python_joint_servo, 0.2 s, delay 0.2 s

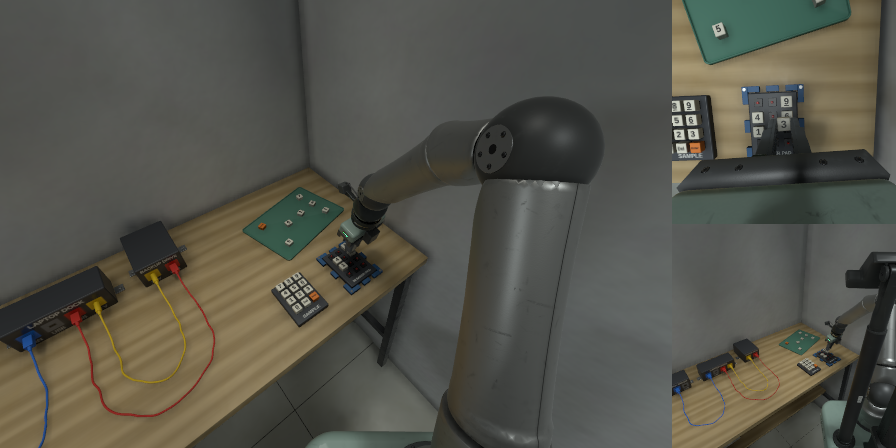R joints 12 31 26 111 -10 27 -25, 554 109 68, 20 18 -96, 67 -74 0, 18. Torso joints 469. Base. Head 0 45. Camera 14 150 683, 71 0 -71, 1 -100 0
arm.servo_j([0.215, 0.540, 0.451, 1.945, -0.178, 0.480, -0.435])
arm.gripper.move(0.018)
torso.move(0.469)
base.move(0.000, 0.000, 0.000)
head.move(0.006, 0.784)

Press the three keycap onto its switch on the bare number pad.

arm.servo_j([0.228, 0.536, 0.429, 2.001, -0.180, 0.426, -0.424])
arm.gripper.move(0.000)
head.move(0.009, 0.781)
